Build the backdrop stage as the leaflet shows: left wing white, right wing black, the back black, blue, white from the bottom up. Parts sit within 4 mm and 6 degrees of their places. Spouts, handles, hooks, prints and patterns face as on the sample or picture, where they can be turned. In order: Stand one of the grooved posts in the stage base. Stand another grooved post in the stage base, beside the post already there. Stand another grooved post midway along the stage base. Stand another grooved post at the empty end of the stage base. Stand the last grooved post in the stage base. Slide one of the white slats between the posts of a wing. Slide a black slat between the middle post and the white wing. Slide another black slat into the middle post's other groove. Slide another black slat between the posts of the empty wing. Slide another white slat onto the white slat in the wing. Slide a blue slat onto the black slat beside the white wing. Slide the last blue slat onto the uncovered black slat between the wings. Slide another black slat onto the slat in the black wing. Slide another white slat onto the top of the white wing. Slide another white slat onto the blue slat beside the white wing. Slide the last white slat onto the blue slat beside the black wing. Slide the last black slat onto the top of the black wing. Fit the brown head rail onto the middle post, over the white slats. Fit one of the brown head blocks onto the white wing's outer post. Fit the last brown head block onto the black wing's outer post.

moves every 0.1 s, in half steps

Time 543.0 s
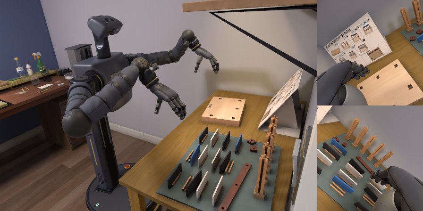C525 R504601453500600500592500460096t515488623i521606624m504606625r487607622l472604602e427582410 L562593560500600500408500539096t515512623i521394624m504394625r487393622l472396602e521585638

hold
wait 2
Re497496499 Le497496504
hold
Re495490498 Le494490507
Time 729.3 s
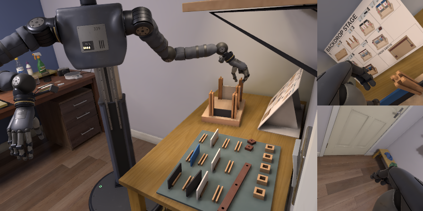C525 R384601411500600500512500401096t515488623i521606624m504606625r487607622l472604602e306543466 L614611569510598515410503543024t515473624i523433625m507433625r490458563l479462557e510569583

L480428472r500500502l500500502
L464450451
L448474432r500500502l500500501
L440492420r500501501l500500501
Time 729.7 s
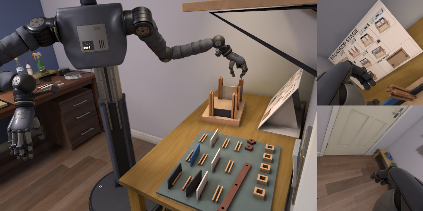C525 R384601411500600500512500401096t515488623i521606624m504606625r487607622l472604602e306543466 L605602557510598515410503543025t515473624i523433625m507433625r490459565l479461559e506569585

L438504414499502503500
L437510412r500501501
L438516414
L438518414
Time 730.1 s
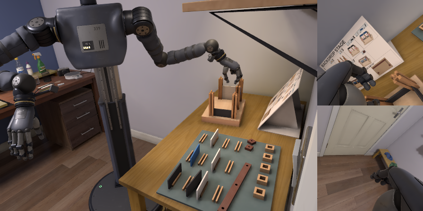C525 R384601411500600500512500401096t515488623i521606624m504606625r487607622l472604602e306543466 L592604538510598515410502544025t515473624i523433625m507433625r490460566l478461559e499575581

L436520415
L436522415
L439524416499502503500
L440526415
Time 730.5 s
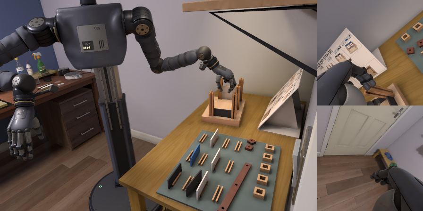C525 R384601411500600500512500401096t515488623i521606624m504606625r487607622l472604602e306543466 L578609520509599515410502544025t515473624i523433625m507433625r490460566l478461559e493582574

L441530417e484524470
L441532417e501504493
L439534418499502503500e522490510
L440536420e527496501
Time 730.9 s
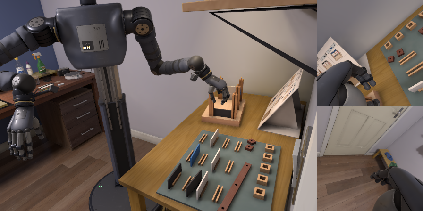C525 R384601411500600500512500401096t515488623i521606624m504606625r487607622l472604602e306543466 L565616502508599514411501545025t515473624i523433625m507433625r490460566l478461559e493584571

L440538420e526504485
L441538417e513518467
L442540419
L441540417498502501500e492530446
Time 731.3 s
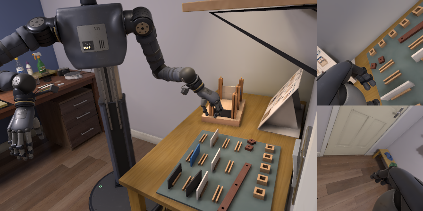C525 R384601411500600500512500401096t515488623i521606624m504606625r487607622l472604602e306543466 L552625484508599514411501545025t515473624i523433625m507433625r490460566l478461559e496588564

L440540420499502503500e506522451
L441540422e503522446
L443540421e499522441
L442540419498502501500e505518440
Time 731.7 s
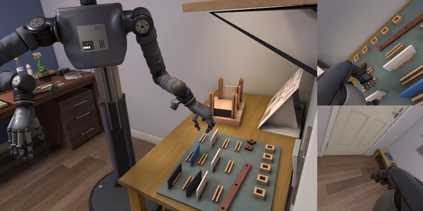C525 R384601411500600500512500401096t515488623i521606624m504606625r487607622l472604602e306543466 L539634466507599514411500546025t515473624i523433625m507433625r490460566l478461559e496593552

L444538422e501518440
L447536430e502514442
L460532448e511506457
L477524469e510502473
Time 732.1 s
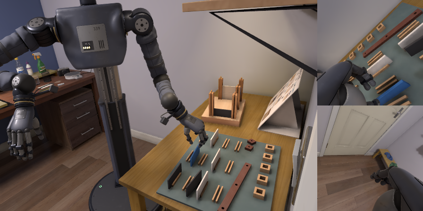C525 R384601411500600500512500401096t515488623i521606624m504606625r487607622l472604602e306543466 L529641453508599513411501546025t515473624i523433625m507433625r490460566l478461559e497596540

L491514486
hold
hold
hold
hold
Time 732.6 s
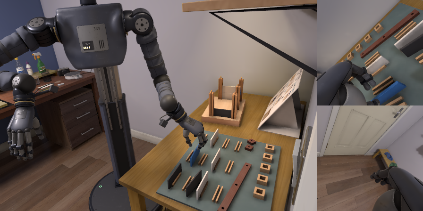C525 R384601411500600500512500401096t515488623i521606624m504606625r487607622l472604602e306543466 L528642452507599513411501547025t515473624i523433625m507433625r490460566l478461559e498596538

L500512500501500502500t500495500i500504500m500504500
L498526501i500505500m500505500
L499538503t500495500i500505500m500505500
L498542501t500495500i500505500m500505500
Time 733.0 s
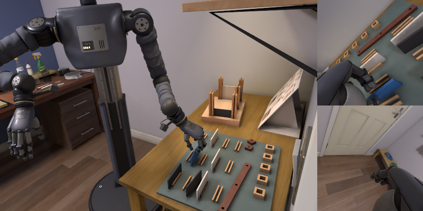C525 R384601411500600500512500401096t515488623i521606624m504606625r487607622l472604602e306543466 L528648452507599514411500546015t515468624i523438626m507438625r490460566l478461559e497596538

L498536501t500496500i500505500m500505500
L500524500t500495500i500506500m500505500
L500512500t500495500i500506500m500505500
Lt500495500i500506500m500505500
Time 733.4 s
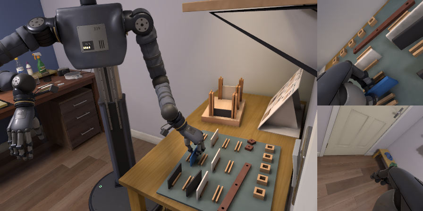C525 R384601411500600500512500401096t515488623i521606624m504606625r487607622l472604602e306543466 L528653452507599513411500546004t515463625i524444626m507444626r490460566l478461559e496597538

Lt500500499i500506500m500505500
Lt500495498i500502499m500502499
L500496500t501492497i499502498r500500497l501499498
L500480500
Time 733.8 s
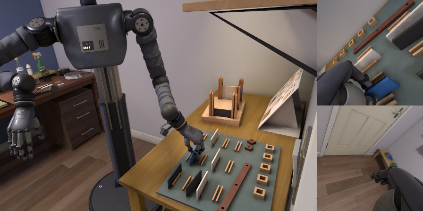C525 R384601411500600500512500401096t515488623i521606624m504606625r487607622l472604602e306543466 L528652452507599513411500547002t515463624i524446626m507445626r490460564l479461558e496597538

L504460503t501491498i499503498m499504498l501500497
L512438516r500500497l500500498
L524426533
L539428555i499505498r500500497l500499498e534482550
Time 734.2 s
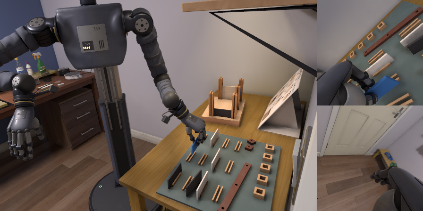C525 R384601411500600500512500401096t515488623i521606624m504606625r487607622l472604602e306543466 L532639457507599513411500547002t515462624i524445626m506445626r491460561l479461556e498595542

L551438571
L557446579
L560450580501498502500r499499499l500499499
L560454580
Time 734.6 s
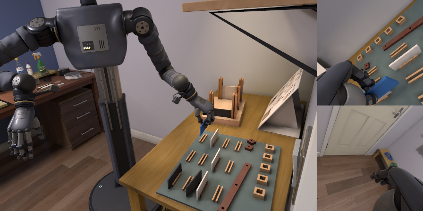C525 R384601411500600500512500401096t515488623i521606624m504606625r487607622l472604602e306543466 L544627474506599513411499546002t515462625i523446626m506445626r490459559l479459554e505589557

L560454580
L560454580e518450571
L561456582e514448568
L561458582502498499500e508448565
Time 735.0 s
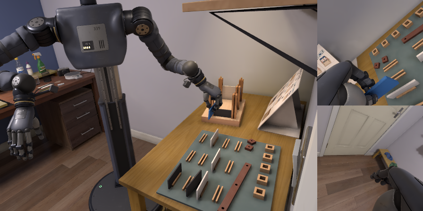C525 R384601411500600500512500401096t515488623i521606624m504606625r487607622l472604602e306543466 L557617492506599514411499546002t515462625i523446626m506445626r490459559l478459554e509579572

L562458581e504450560
L564458580e499450555
L564460580500498500500e494454549
L566462580e481476531
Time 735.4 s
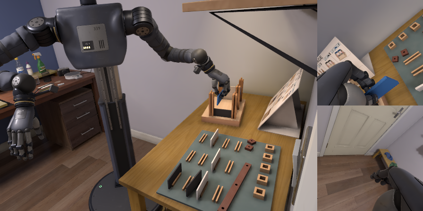C525 R384601411500600500512500401096t515488623i521606624m504606625r487607622l472604602e306543466 L571608509506599514411499545002t515462625i523446626m506445626r490459559l478459554e509568584

L567466581e474498515
L569470581e478506506
L572474579e489510496
L575478580e504498500
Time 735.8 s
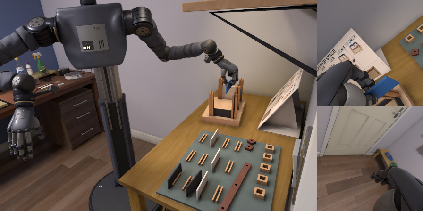C525 R384601411500600500512500401096t515488623i521606624m504606625r487607622l472604602e306543466 L587602526505599513411499545002t515462625i523446626m506445626r490459559l478459554e505568585

L574482578500498500500e513496499
L565492569e514504491
L554504554e512504492
L534518535
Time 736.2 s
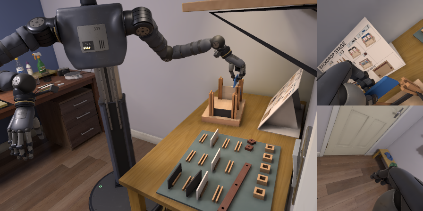C525 R384601411500600500512500401096t515488623i521606624m504606625r487607622l472604602e306543466 L600601540505599513410499544002t515462625i523446626m506445626r490459559l478459554e508568585

L513526514
L502518504
L498506501
hold
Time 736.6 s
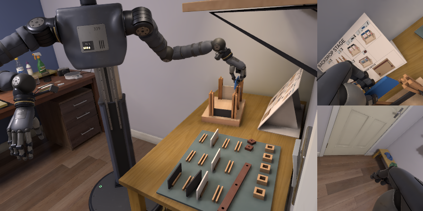C525 R384601411500600500512500401096t515488623i521606624m504606625r487607622l472604602e306543466 L601604541505599514410499544002t515462625i523446626m506445626r490459559l478459554e508568584

hold
L501514497505496491500
L502526495508494483500
L500524496506496489500
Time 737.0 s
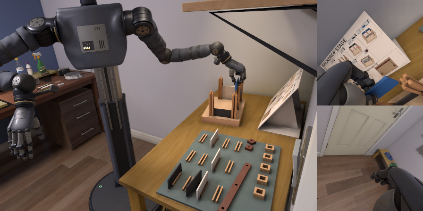C525 R384601411500600500512500401096t515488623i521606624m504606625r487607622l472604602e306543466 L601608541512598517409504542002t515462625i523446626m506445626r490459559l478459554e506571583

L498518496
L500518500
L500516500
L500510500
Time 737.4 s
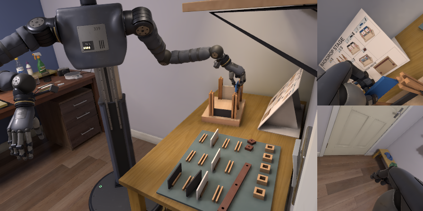C525 R384601411500600500512500401096t515488623i521606624m504606625r487607622l472604602e306543466 L601611541512598518409504541002t515462625i523446626m506445626r490459559l478459554e504573582

hold
hold
hold
L499520498505500496500
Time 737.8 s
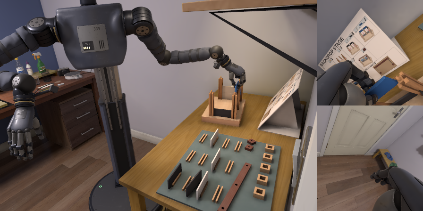C525 R384601411500600500512500401096t515488623i521606624m504606625r487607622l472604602e306543466 L601612540513598518409504541002t515462625i523446626m506445626r490459559l478459554e504573582

L498542496508500494500
L497560499499500498500
L501566502490500502500
L501568502491500504500
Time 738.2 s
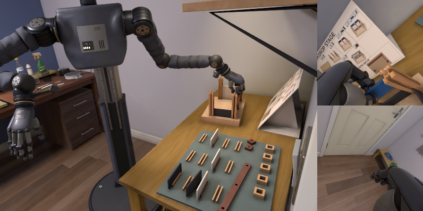C525 R384601411500600500512500401096t515488623i521606624m504606625r487607622l472604602e306543466 L601625540513598516409505541002t515462625i523446626m506445626r490459559l478459554e502577579

L500562500495500503500
L500546500
L500528500
L499514498
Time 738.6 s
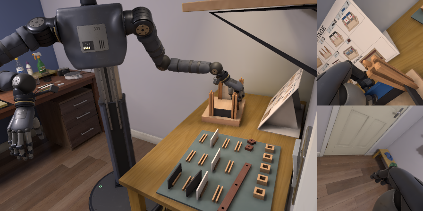C525 R384601411500600500512500401096t515488623i521606624m504606625r487607622l472604602e306543466 L601634540512598515409505541002t515462625i523446626m506445626r490459559l478459554e501579576

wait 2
L500500500
Lt502494498i500503499
L500498500t501498500i500501500m500501500
Lt500501500i500499500m500499500
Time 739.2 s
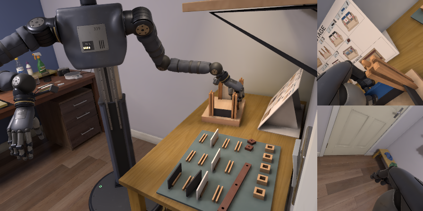C525 R384601411500600500512500401096t515488623i521606624m504606625r487607622l472604602e306543466 L601634540512598515409505541003t515463625i524445626m506445626r490459559l478459554e501579576

L500496500t500502500i499498500m500498500
L500492500t500503500i500497500m500496500
L500476500t500504500i500495500m500495500
L500456500t500509500i500489500m500490500r500500502l500500502
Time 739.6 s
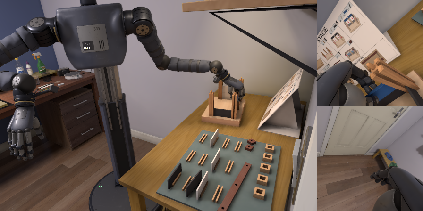C525 R384601411500600500512500401096t515488623i521606624m504606625r487607622l472604602e306543466 L601630540512598515409505541011t514467625i523441626m506440626r490459559l478459554e501579577

L501430502i500491500r500500503
L501408502r500500504l501502503
L496402497l501502503
L493410490r500500502l501501503
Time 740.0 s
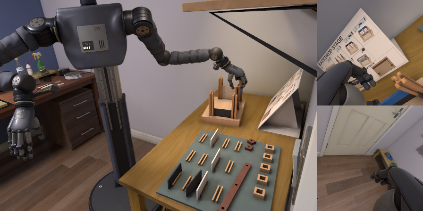C525 R384601411500600500512500401096t515488623i521606624m504606625r487607622l472604602e306543466 L601611540513598515409506541025t514473625i524433626m506433626r490459563l479461557e503573582

L477436471t501500500r500500502l500500502
L459466451r500500502l500500502
L444496431499502503500
L435514418499504503500r500501501
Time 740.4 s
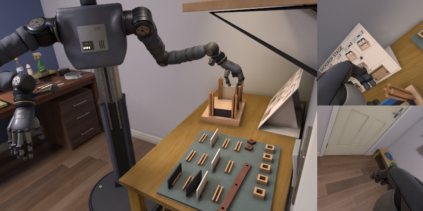C525 R384601411500600500512500401096t515488623i521606624m504606625r487607622l472604602e306543466 L591605528512598514409505542025t515473625i524433626m506433626r490459566l478461560e502574581

L433524414
L432526415501502502500
L432528415
L432528417499502503500
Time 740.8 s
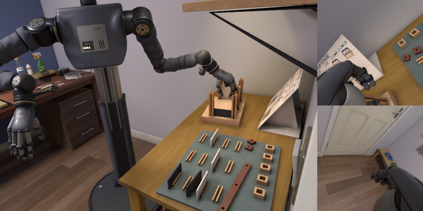C525 R384601411500600500512500401096t515488623i521606624m504606625r487607622l472604602e306543466 L576611509511598515410504543025t515473625i524433626m506433626r490460566l478461560e498582573

L432528417499504503500e484530461
L432528415e501516473
L433528414e503516470
L434528416499502503500e498522459
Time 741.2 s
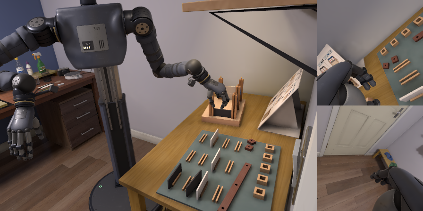C525 R384601411500600500512500401096t515488623i521606624m504606625r487607622l472604602e306543466 L561617491511598514411504545025t515473625i524433626m506433626r490460566l478461560e496587566

L432528417499504503500e508518461
L432528417e506520457
L432528417499502503500e492526444
L432528417499502503500e497522442
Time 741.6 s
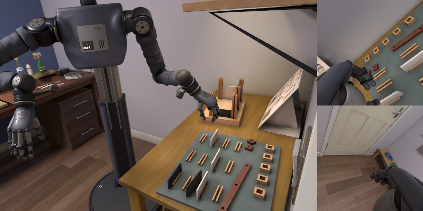C525 R384601411500600500512500401096t515488623i521606624m504606625r487607622l472604602e306543466 L546623473510599514412502547025t515473625i524433626m506433626r490460566l478461560e496592555

L431528418501504502500e507516444
L432528417e502518439
L432528417499502503500e507514435
L432528417e500512434
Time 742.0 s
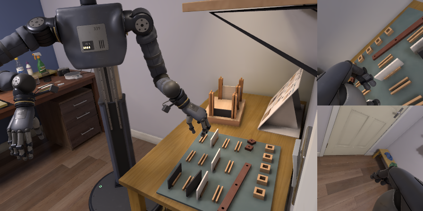C525 R384601411500600500512500401096t515488623i521606624m504606625r487607622l472604602e306543466 L531630455509599514412502548025t515473625i524433626m506433626r490460566l478461560e497596542

L432528417499502503500e500510429
L431528418499504503500e499508428
L431528418e500504425
L431528418498502501500e498498421
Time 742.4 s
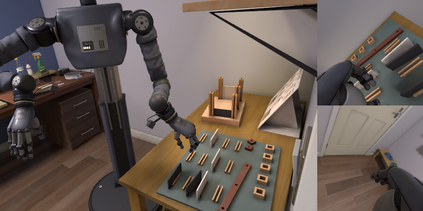C525 R384601411500600500512500401096t515488623i521606624m504606625r487607622l472604602e306543466 L516636437509599513413501550025t515473625i524433626m506433626r490460566l478461560e497597525

L434528420499504503500e503492421
L439526427e505490425
L455522446e505490440
L470520465e498492463
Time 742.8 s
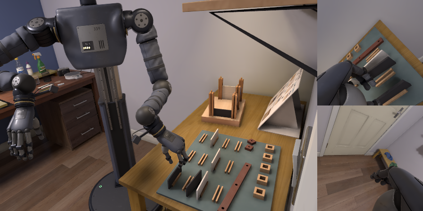C525 R384601411500600500512500401096t515488623i521606624m504606625r487607622l472604602e306543466 L504641423508599514414500551025t515473625i524433626m506433626r490460566l478461560e497595509

L486512484
hold
hold
hold
